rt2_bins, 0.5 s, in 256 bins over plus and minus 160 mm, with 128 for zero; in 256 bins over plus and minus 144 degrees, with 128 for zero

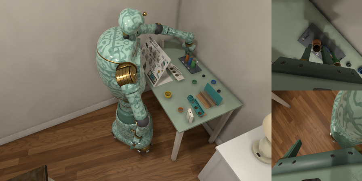R 22 -298 509, -41 -5 -91, 20 97 -15, 110. L 566 425 858, 10 12 -99, 78 -62 1, 34. Base. Camera 174 -922 1956, -7 64 -77, 100 2 -8

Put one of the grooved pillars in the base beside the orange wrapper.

0 128 128 128 128 128 128 0 107 134 152 128 128 126 176 128 128 128
